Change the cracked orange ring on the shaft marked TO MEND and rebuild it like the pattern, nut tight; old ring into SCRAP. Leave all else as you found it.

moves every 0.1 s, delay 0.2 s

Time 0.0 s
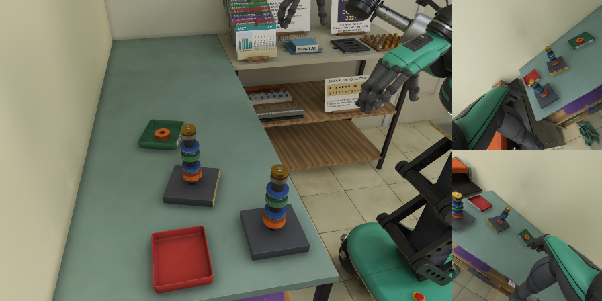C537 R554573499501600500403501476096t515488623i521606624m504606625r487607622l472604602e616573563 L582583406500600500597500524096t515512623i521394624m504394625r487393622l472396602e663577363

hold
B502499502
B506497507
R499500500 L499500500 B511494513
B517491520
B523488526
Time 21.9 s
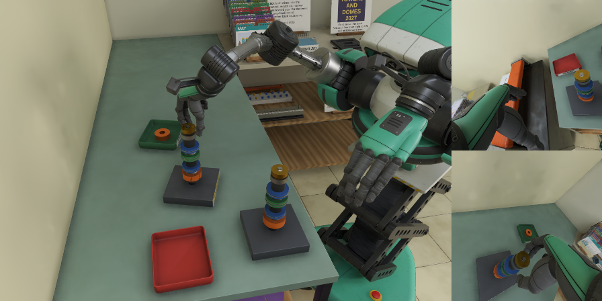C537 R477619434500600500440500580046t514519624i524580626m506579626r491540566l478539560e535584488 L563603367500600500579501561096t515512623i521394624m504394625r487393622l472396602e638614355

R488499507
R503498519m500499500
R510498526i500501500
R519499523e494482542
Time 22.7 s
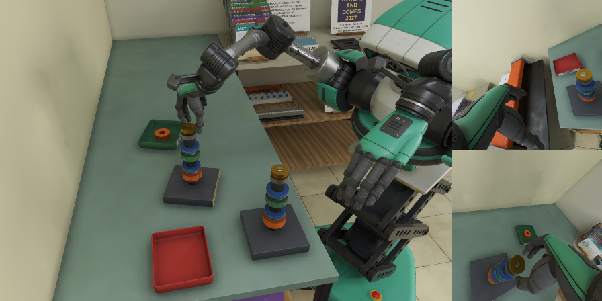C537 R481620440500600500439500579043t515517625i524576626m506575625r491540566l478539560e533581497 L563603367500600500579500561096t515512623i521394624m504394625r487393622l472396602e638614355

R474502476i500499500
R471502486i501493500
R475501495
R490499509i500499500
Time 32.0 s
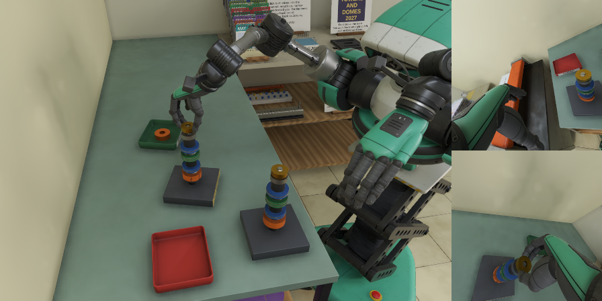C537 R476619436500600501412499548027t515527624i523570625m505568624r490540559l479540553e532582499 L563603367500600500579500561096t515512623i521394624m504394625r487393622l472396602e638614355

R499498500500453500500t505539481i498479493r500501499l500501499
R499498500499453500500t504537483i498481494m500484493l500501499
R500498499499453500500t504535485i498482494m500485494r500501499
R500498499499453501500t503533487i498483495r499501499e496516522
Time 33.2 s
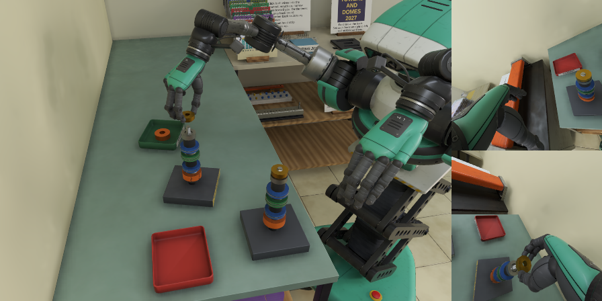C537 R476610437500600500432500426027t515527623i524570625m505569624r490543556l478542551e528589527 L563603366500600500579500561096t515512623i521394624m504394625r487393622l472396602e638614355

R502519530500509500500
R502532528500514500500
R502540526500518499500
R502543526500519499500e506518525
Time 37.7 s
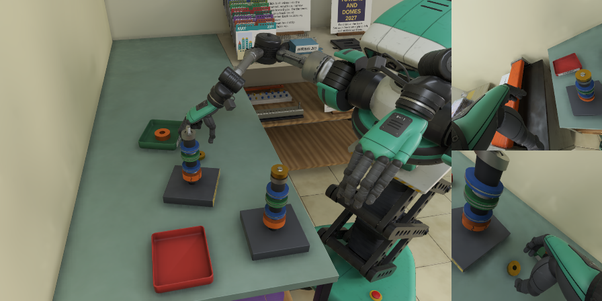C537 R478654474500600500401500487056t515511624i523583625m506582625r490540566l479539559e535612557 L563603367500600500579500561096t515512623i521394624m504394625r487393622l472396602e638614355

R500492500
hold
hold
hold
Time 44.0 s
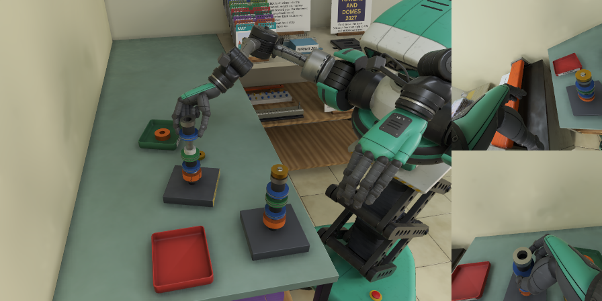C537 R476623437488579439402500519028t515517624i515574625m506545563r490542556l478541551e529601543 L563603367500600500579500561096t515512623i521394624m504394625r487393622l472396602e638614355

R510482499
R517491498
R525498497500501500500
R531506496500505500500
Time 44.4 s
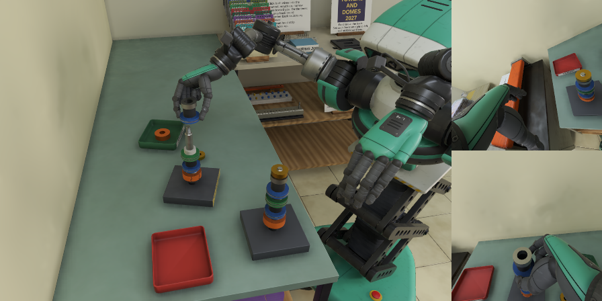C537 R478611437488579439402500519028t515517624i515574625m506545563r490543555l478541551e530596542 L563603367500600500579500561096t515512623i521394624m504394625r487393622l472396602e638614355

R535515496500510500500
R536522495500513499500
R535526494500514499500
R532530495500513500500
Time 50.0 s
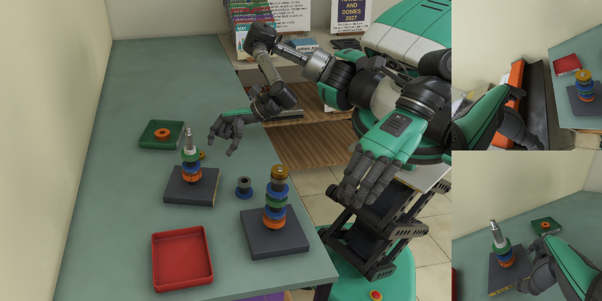C537 R494641446458579455428501569039t515510625i515584626m506543573r490540566l478539559e527596533 L563603367500600500579500561096t515512623i521394624m504394625r487393622l472396602e638614355

R474501484
R477504481e496498479
R483505484e498496483
R489503490e499497488
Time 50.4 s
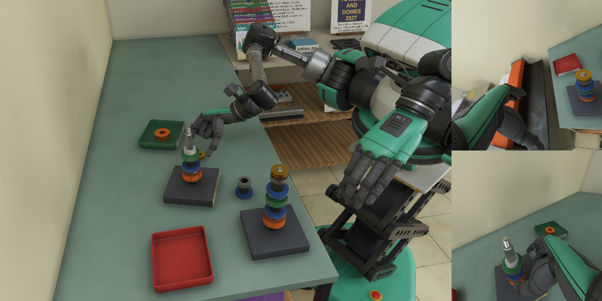C537 R479640440456579458431501573044t515506624i515587626m506544574r490540566l478539560e525595525 L563603367500600500579500561096t515512623i521394624m504394625r487393622l472396602e638614355

R496501496e499501495
R499500499
hold
hold
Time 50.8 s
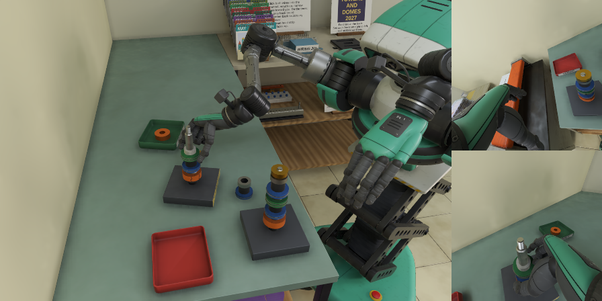C537 R477641437456579458431500573044t515506624i515587626m506544574r490540566l478539560e525595522 L563603367500600500579500561096t515512623i521394624m504394625r487393622l472396602e638614355

R501499500t500502500i500498500
Rt500504500i500496500l500500499
R500499500t500502500i500499500l501500500
Rt500506500i500495500
Rt500510500i500490500
Rt500505500i500495500r500500499
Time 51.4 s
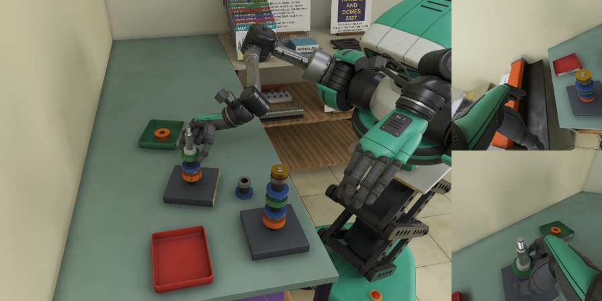C537 R476641437455579457431500573040t515509624i515585626m506544574r490540566l479539559e525595522 L563603367500600500579500561096t515512623i521394624m504394625r487393622l472396602e638614355

Rt501512499i501488499m500500497r500500497l500500498
Rt500501500i500496500m500500501r500500499l500499500
Rt500508499i500489498m500500499r500500499l500500499
Rt500515497i501483496m500500497r500500497l500500497
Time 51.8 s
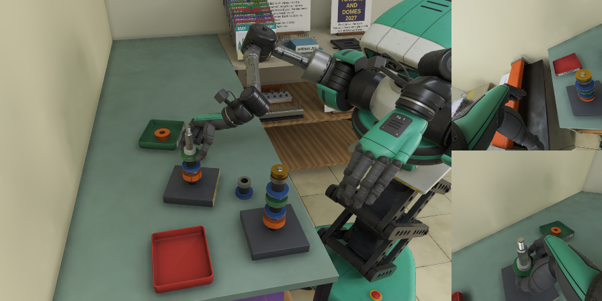C537 R476641437456579457431500573028t515517624i515577626m506544573r490540565l479539559e525595522 L563603367500600500579500561096t515512623i521394624m504394625r487393622l472396602e638614355

Rt501519496i502481496m500500497l501500497
Rt501521496i503480496m500500497r500500497l501500497
Rt501521496m500500497r500500497l501501498
Rm500500497l500500498
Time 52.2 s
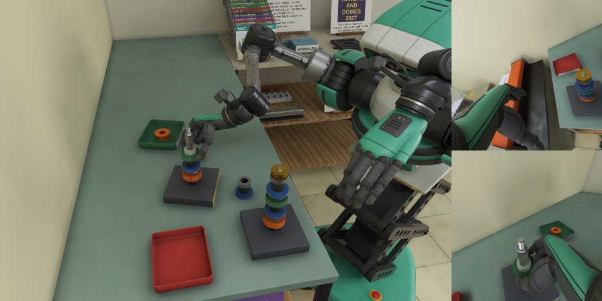C537 R476641437456579457431500573027t515517624i515574625m506544571r490540562l479539556e525595522 L563603367500600500579500561096t515512623i521394624m504394625r487393622l472396602e638614355

Rm500500497r500500497l500500498
hold
Rm500500497r500501498l500501498
hold
R500498500
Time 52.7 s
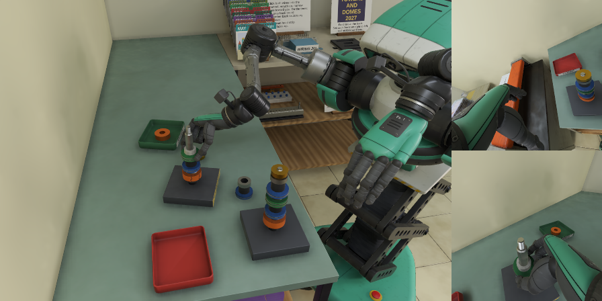C537 R476641437456579457431500573027t515517624i516574625m506544566r491540558l479540553e525595522 L563603367500600500579500561096t515512623i521394624m504394625r487393622l472396602e638614355

R500494500m500501498r499501499l500501499
R501488500
R501477500
R501467500r500502499l500501499
R501457501
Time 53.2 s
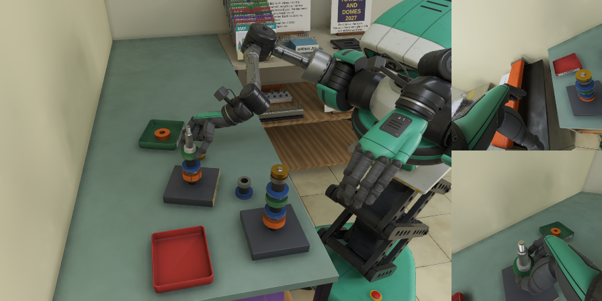C537 R476638437456579457431500573027t515517624i516574625m506545563r490541557l478541552e525594522 L563603367500600500579500561096t515512623i521394624m504394625r487393622l472396602e638614355

R501451501
R500454501
R497463502e507485497
R489476506e504492501
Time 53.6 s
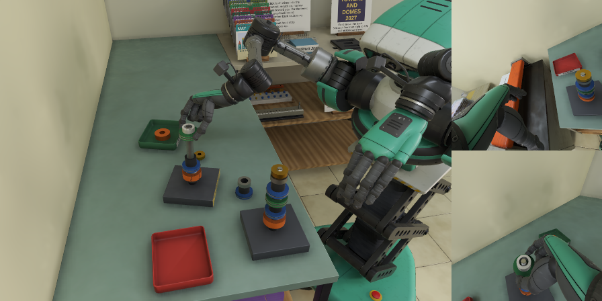C537 R476621437456579457431500573027t515517624i516574625m506545563r490543556l478542551e527590523 L563603367500600500579500561096t515512623i521394624m504394625r487393622l472396602e638614355

R480488510e501499504
R471504515500502500500
R466517517500504500500
R465528518500505500500
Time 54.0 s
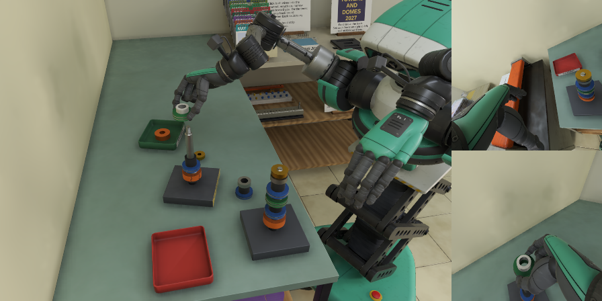C537 R470610440456579458431500573027t515517624i516574625m506545563r490543556l478542551e529587523 L563603367500600500579500561096t515512623i521394624m504394625r487393622l472396602e638614355

R465533519500506501500
R465534519500507501500
R465535518500508500500
R465535518500507500500
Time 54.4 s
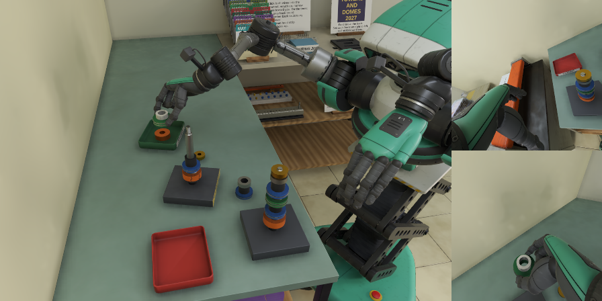C537 R454623448452579462438500578027t515517624i516574625m506545563r490543556l478542551e526594524 L563603367500600500579500561096t515512623i521394624m504394625r487393622l472396602e638614355

R465535518500507501500
R465535518500507501500t502521496
R465535518500507500500
R465535517500507500500
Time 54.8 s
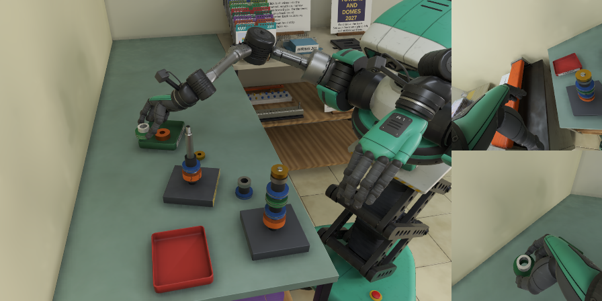C537 R440636455449579466445500584027t515517624i516574625m506545563r490543556l478542551e524599522 L563603367500600500579500561096t515512623i521394624m504394625r487393622l472396602e638614355

R467535516500507501500
R475536512500505501500
R485534508500503500500
R493526504
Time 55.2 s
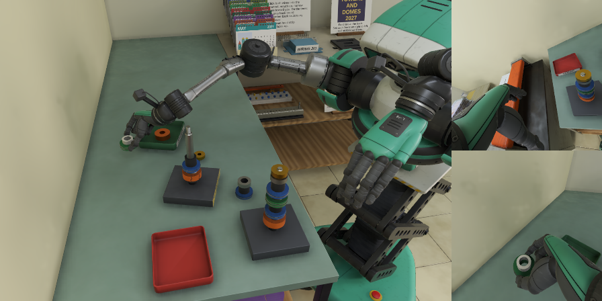C537 R425652462446579472454500589027t515517624i516575625m506545563r490543556l478542551e521606515 L563603367500600500579500561096t515512623i521394624m504394625r487393622l472396602e638614355

R498516501
R501507500
hold
hold
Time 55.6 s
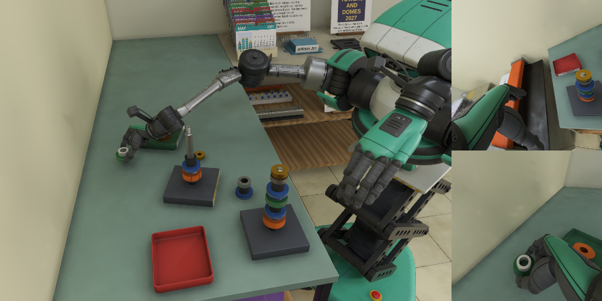C537 R420664465445579474456500590027t515517624i516575625m506545563r490543556l478542551e520612511 L563603367500600500579500561096t515512623i521394624m504394625r487393622l472396602e638614355

R500499500
hold
R500500499
R500503499
R500506500
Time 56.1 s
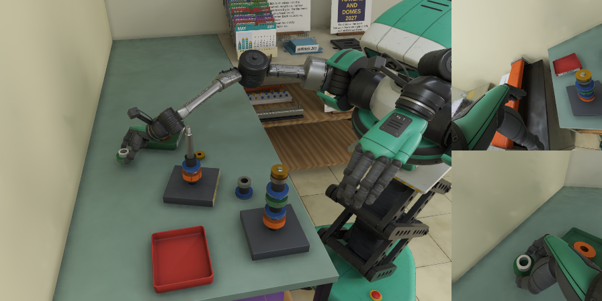C537 R421665464445579474456500590027t515517624i516575625m506545563r490543556l478542551e520613511 L563603367500600500579500561096t515512623i521394624m504394625r487393622l472396602e638614355

R500510500
R499511500t503521496
R499510500
R500507500t502516497i501485497
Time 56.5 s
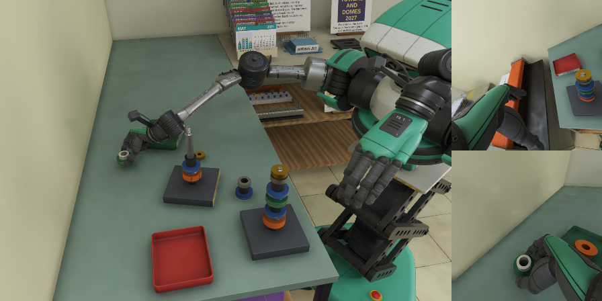C537 R420667464445579474456500590027t515517624i516575625m506545563r490543556l478542551e520614510 L563603367500600500579500561096t515512623i521394624m504394625r487393622l472396602e638614355

R501504500t500505499i500495499
Rt499499500i500501500
R501499500t499499500
R500498500
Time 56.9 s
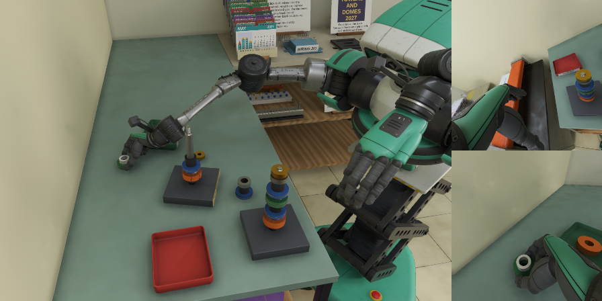C537 R420671464445579474456500590028t517517624i515575625m506545563r490543556l478542551e520615509 L563603367500600500579500561096t515512623i521394624m504394625r487393622l472396602e638614355

Rt499499500i500501500
Rt499496500i500504500
Rt499490500i500511500m500499505r500498504l500498504
Rt500492500i500509500m500498507r500499504l500499503
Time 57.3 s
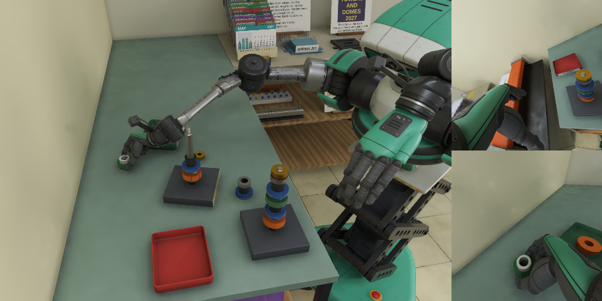C537 R420671464445579474456500590031t516515625i516577625m506545563r490543556l478542551e520615509 L563603367500600500579500561096t515512623i521394624m504394625r487393622l472396602e638614355

Rm500498508r500498507l501498506
Rt500499500m500500506l500500503
Rm500501504r500500503l500500503
Rr500500502l500500502
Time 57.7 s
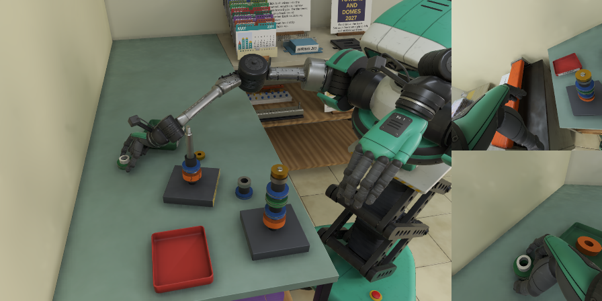C537 R420670464445579474456500590043t515507625i516586625m506543570r490541560l478540554e520615509 L563603367500600500579500561096t515512623i521394624m504394625r487393622l472396602e638614355

Rr500500502
Rm500500501
Rr500500502l501500501
hold
R501498501t500497500i499504500
R504494502l500499501e501492505
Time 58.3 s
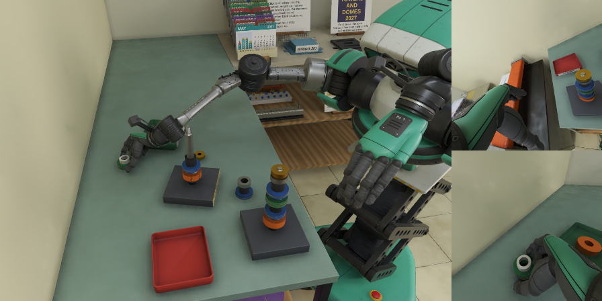C537 R420670464445579474456500590043t515506625i516586625m506543574r490541565l478540558e520615509 L563603367500600500579500561096t515512623i521394624m504394625r487393622l472396602e638614355

R507488504
R513477506i500501500
R520470507500499500500t500502500i500498500
R529470504500495500500i500497500r500500499
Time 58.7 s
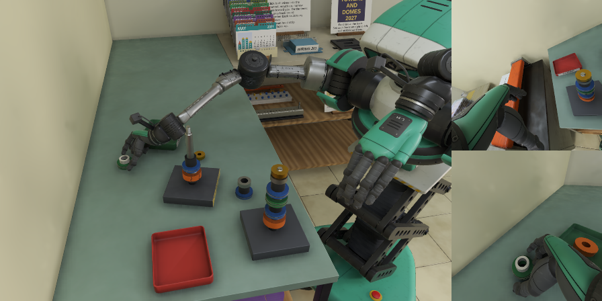C537 R422667465445579474457500590048t515504625i515590625m506543574r490541566l479539560e520611514 L563603367500600500579500561096t515512623i521394624m504394625r487393622l472396602e638614355

R536475499500491500500t501509500i501490500m500500498r500500498l500500498
R542482493500486500500t501500500i500499500m500501500r500499500l501500500
R546488488500483500500t501508500i501492500m500500499r500500499l500500499
R547491486499481500500t500497500i500504500m500500501r500500501l500500501
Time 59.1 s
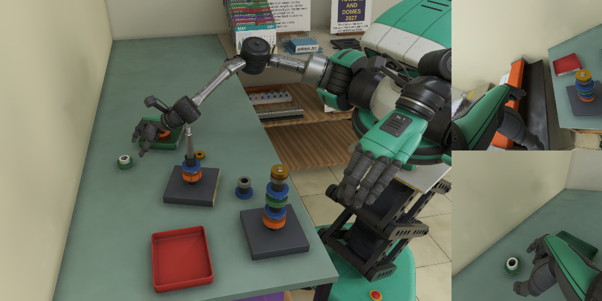C537 R436655466447579468448500586040t515509625i515584626m506544573r490541565l478539559e523605530 L563603367500600500579500561096t515512623i521394624m504394625r487393622l472396602e638614355

R547492485500480500500
R547492485500480500500
R547491485500481500500e512503525
R546492485500481500500e511503521
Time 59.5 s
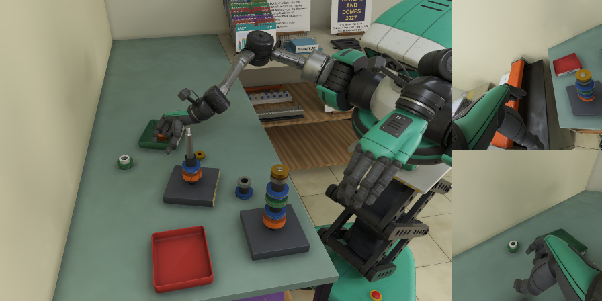C537 R456651460458579455427499568043t515508625i515587626m506544574r490540566l478539560e528607544 L563603367500600500579500561096t515512623i521394624m504394625r487393622l472396602e638614355

R542493483500482499500
R531496478500485499500
R518500474500489500500
R504504469500493500500
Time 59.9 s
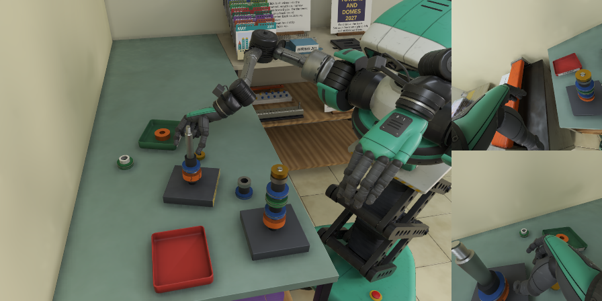C537 R476648452471579445411500546044t515507625i515587626m506544574r490540566l478539560e531607550 L563603367500600500579500561096t515512623i521394624m504394625r487393622l472396602e638614355

R494506469
R492505475
R494503484
R497501492
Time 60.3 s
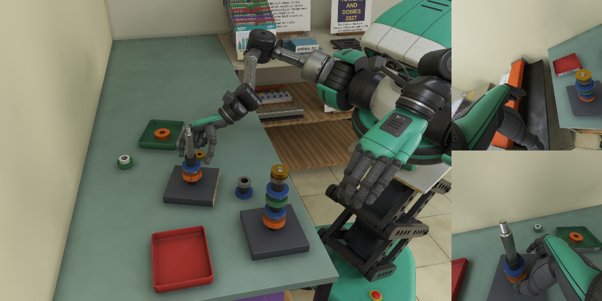C537 R477650440476579443408500539044t515507625i515587626m506544574r490540566l478539560e527604540 L563603367500600500579500561096t515512623i521394624m504394625r487393622l472396602e638614355

hold
hold
hold
R501501502t500501500i500499500
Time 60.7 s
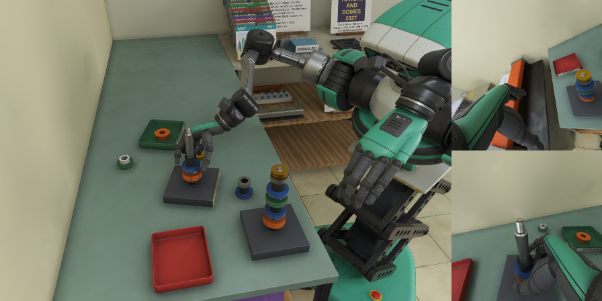C537 R476651436476579443408500539044t515507625i515587626m506544574r490540566l478539560e526604537 L563603367500600500579500561096t515512623i521394624m504394625r487393622l472396602e638614355

R502501503t500507500i500493500m500500499r500500499l501500499e502497504
R502501502t500504500i500496500m500500501r499500500l501500500
Rt500508500i500492500m500500501r499500500
R501500500t500508500i500495500r500500501
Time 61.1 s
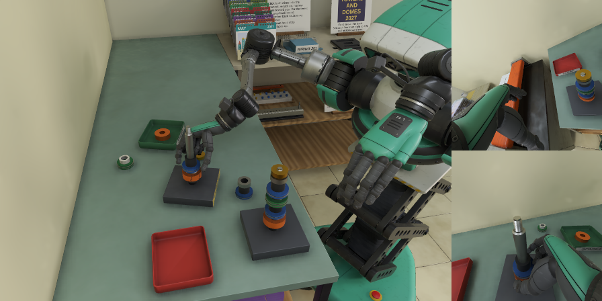C537 R476651437476578443408500539037t515511625i515583626m506544574r490540566l479539559e526603538 L563603367500600500579500561096t515512623i521394624m504394625r487393622l472396602e638614355

Ri500495500
Rt500502500i500495500m500500499
Ri500498500
Rt500507499i500491499m500500498r500500498l500500499
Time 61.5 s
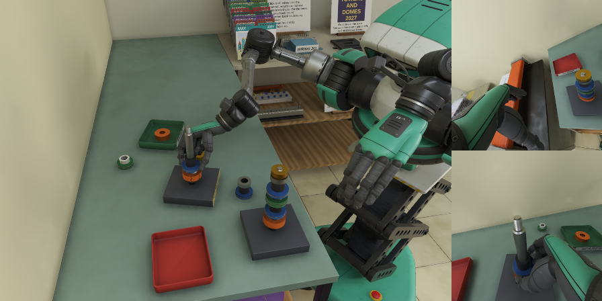C537 R476651437476579443408500539028t515517625i515576626m506544574r490540567l479539560e526603538 L563603367500600500579500561096t515512623i521394624m504394625r487393622l472396602e638614355

Rt501516497i502485497m500500497r500500497l500500497
Rt501520496i502481496m500500497l501500497
Rm500500497r500500497
Rt502521495i502479495m500500497r500500497l501501497
Rm500500497
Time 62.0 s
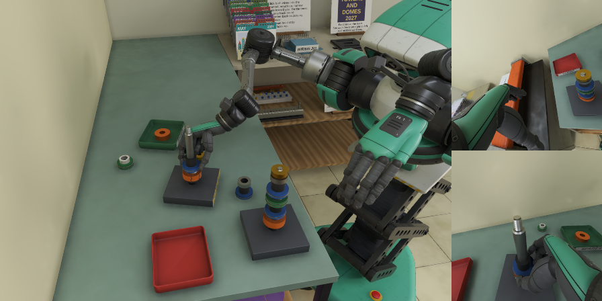C537 R476651437476579443408500539025t515519624i515575625m506544571r490540563l479539557e526603538 L563603367500600500579500561096t515512623i521394624m504394625r487393622l472396602e638614355

Rm500500497r500500497l500500498
Rm500500497r500500497l500500498
hold
Rm500500497r500501497l500501498
R500498500
R500494500
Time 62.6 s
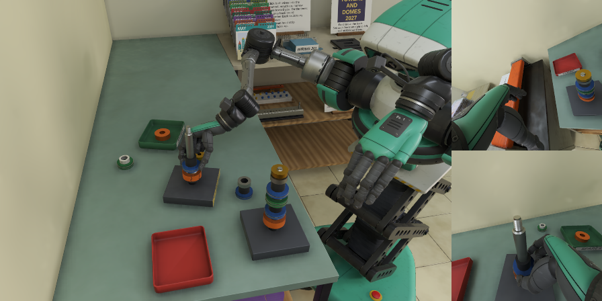C537 R476651437476579443408500539025t515519624i515575625m506544566r490540559l479540553e526603538 L563603367500600500579500561096t515512623i521394624m504394625r487393622l472396602e638614355

R500488500m500501498r499501499l500501499
R501479501
R501470501
R501460501r500502499
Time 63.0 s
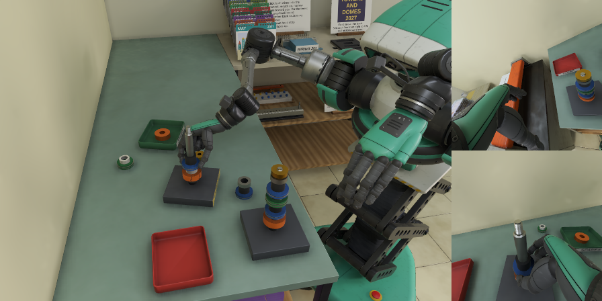C537 R476648437476579443408500539025t515519624i515575625m506544563r490541557l478541551e527602539 L563603367500600500579500561096t515512623i521394624m504394625r487393622l472396602e638614355

R501451501
R501447501e506482499
R500449501
R499456501500499500500
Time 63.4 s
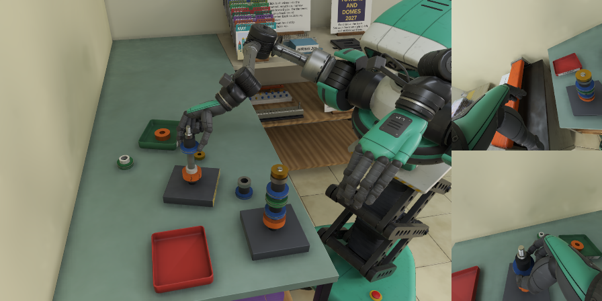C537 R476630437476579443408500539026t516519624i515575625m506545562r490543556l478541551e529596538 L563603367500600500579500561096t515512623i521394624m504394625r487393622l472396602e638614355

R497465502
R488477504
R479490505
R475505505500501500500
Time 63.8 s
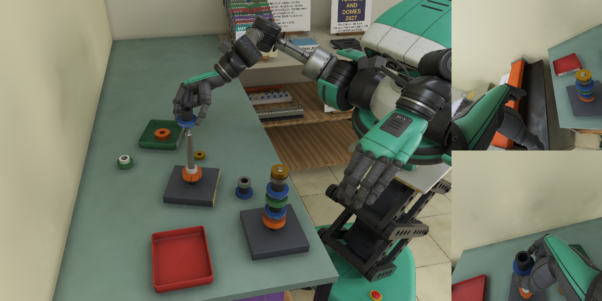C537 R476613438476579443408500538026t516519624i515575625m506545562r490543556l478541551e530593537 L563603367500600500579500561096t515512623i521394624m504394625r487393622l472396602e638614355

R474517506
R474530507499502500500
R474539507499503500500e496511501
R474543506500503501500
